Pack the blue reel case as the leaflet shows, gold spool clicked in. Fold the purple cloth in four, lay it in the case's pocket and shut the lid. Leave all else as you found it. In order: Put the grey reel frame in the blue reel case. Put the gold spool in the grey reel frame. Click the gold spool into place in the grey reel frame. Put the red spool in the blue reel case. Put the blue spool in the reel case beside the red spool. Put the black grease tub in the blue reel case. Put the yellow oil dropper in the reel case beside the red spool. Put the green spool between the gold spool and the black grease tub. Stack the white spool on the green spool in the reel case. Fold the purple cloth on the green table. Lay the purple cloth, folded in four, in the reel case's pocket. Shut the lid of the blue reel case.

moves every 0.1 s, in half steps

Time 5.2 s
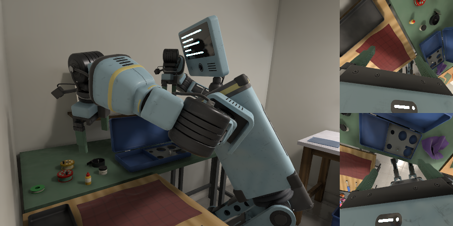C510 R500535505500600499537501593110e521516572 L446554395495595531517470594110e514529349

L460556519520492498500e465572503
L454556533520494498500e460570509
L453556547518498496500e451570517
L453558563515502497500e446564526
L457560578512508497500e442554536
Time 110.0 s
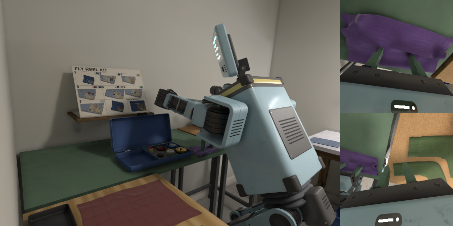C510 R580580599500600500537500593035e656532613 L561612545500600500574500568068e495535514

hold
L500502500500500500493
hold
L498502499500500500493
hold
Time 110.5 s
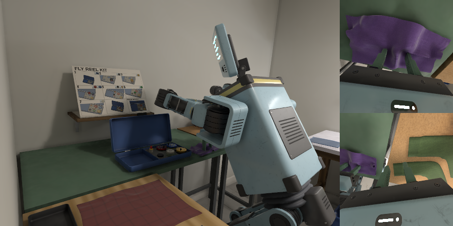C510 R580580599500600500537500593035e656532612 L561612545500600500574500568050e495535514

L499502502500500500493
hold
L500502500500500500493
hold
L498502499500500500493
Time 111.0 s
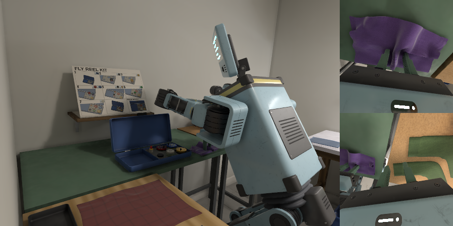C510 R580580599500600500537500593035e656532612 L561612545500600500574500568030e495535514

hold
L500502500500500500493
hold
L500502500500500500493
hold
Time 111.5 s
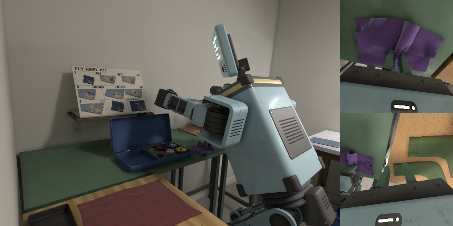C510 R580580599500600500537500593035e656532612 L561612545500600500574500568016e495535514

L498502499500500500494
hold
L497504500500500500496
hold
L500502500500500500497
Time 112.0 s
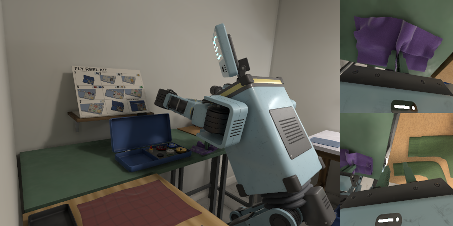C510 R580580599500600500537500593035e656532612 L561612545500600500574500568003e494535514

hold
hold
hold
hold
L500502500500500500504
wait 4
L499484502498500499490
L496464502
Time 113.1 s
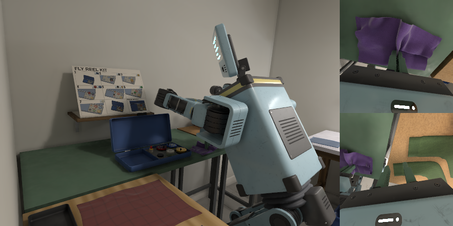C510 R580580599500600500537500593035e656532612 L561610546501600500574500568003e494534514

L492448504500502500500
L485442506
L473434512500502500500e487462477
L464426517500504500500e482460471
L460424519499504502500e482464471
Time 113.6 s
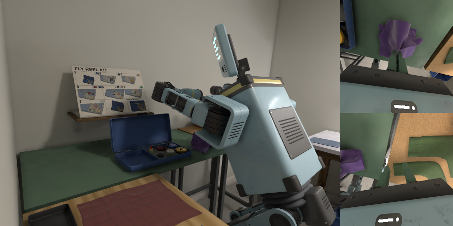C510 R580580599500600500537500593035e656532612 L554592548501600500575500566003e491526508

L461424518499504502500e487464472
L459426516500506500500
L456426514500506500500
L446432501500504500500
L437442486500504500500
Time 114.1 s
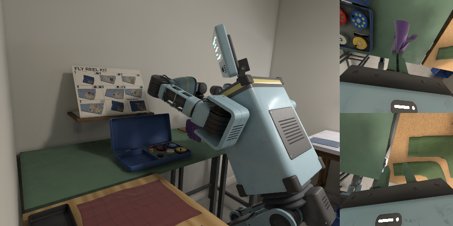C510 R580580599500600500537500593035e656532612 L542573550501600500578500562003e486518499

L426460468
L418476449e452498422
L414488438e450500408
L416498432499500502500
L417502430
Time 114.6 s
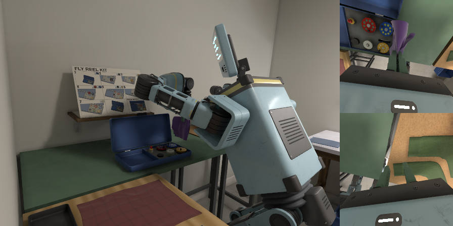C510 R580580599500600500537500593035e656532612 L520568535500600500579500561003e474518477

L416500432
L416500432
L416500432
L418500433e488522399
L416500432e496520401
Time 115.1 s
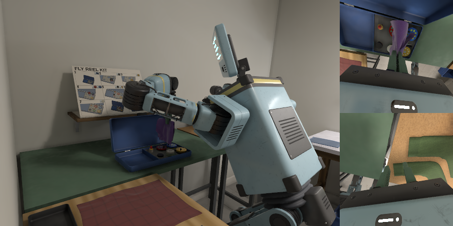C510 R580580599500600500537500593035e656532612 L497568516501600500579500561003e467525450

L416498432
L416500432
L415500433
L416500432
L416500432
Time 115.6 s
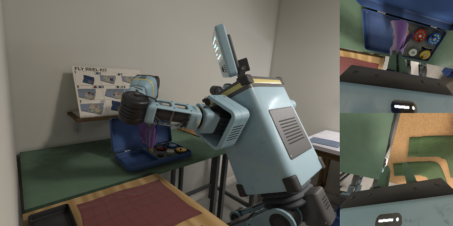C510 R580580599500600500537500593035e656532612 L475568497501600500579499561003e469534426

L415502433
L417506435499500502500
L417512435
L415514433
L417518435
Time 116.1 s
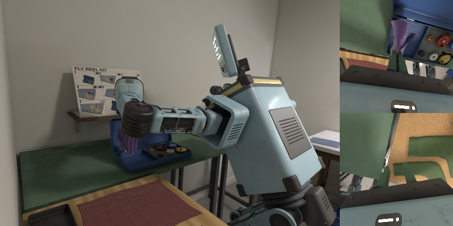C510 R580580599500600500537500593035e656532613 L452571479501600500579499562003e474540411

L420520437
L426522445
L441518456499500502500
L459514468
L480506484
